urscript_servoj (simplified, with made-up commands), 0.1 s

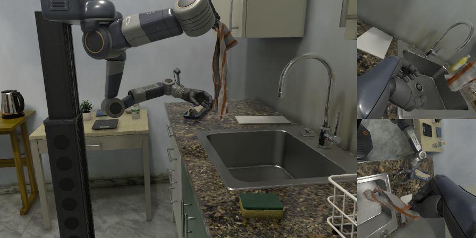R joints 27 106 -49 79 110 -104 -68, 461 -69 1370, 51 0 -86, -51 80 -30, 0, tips 12 44 124, 21 49 125, 2 53 127, -13 47 122, -28 49 109. L joints 74 -7 -52 103 66 -70 4, 464 103 1038, 13 -94 -31, -99 -14 0, 44, tips 15 -17 124, 21 -76 125, 4 -76 125, -13 -76 121, -28 -78 109. Torso joints 700. Base. Camera 190 -1165 1334, 12 95 -27, 99 -13 -1
right: servoj([0.4737, 1.8503, -0.8492, 1.3701, 1.9117, -1.8160, -1.1940])
right: rq_move(255)
right: set_thumb([0.012, 0.044, 0.124])
right: set_index([0.021, 0.049, 0.125])
right: set_middle([0.002, 0.053, 0.127])
right: set_ring([-0.013, 0.047, 0.122])
right: set_little([-0.028, 0.049, 0.109])
left: servoj([1.2873, -0.1154, -0.9018, 1.7987, 1.1486, -1.2220, 0.0696])
left: rq_move(138)
left: set_thumb([0.015, -0.017, 0.124])
left: set_index([0.021, -0.076, 0.125])
left: set_middle([0.004, -0.076, 0.125])
left: set_ring([-0.013, -0.076, 0.121])
left: set_little([-0.028, -0.078, 0.109])
set_torso([0.700])
set_base([0.000, 0.000, 0.0000])

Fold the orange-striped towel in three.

right: servoj([0.4724, 1.8683, -0.8607, 1.3591, 1.9320, -1.8283, -1.2544])
right: set_thumb([0.019, 0.076, 0.107])
right: set_index([0.019, 0.030, 0.116])
right: set_middle([0.005, 0.039, 0.119])
left: servoj([1.2869, -0.1141, -0.9028, 1.8007, 1.1478, -1.2218, 0.0729])
left: set_ring([-0.013, -0.077, 0.121])
set_torso([0.699])
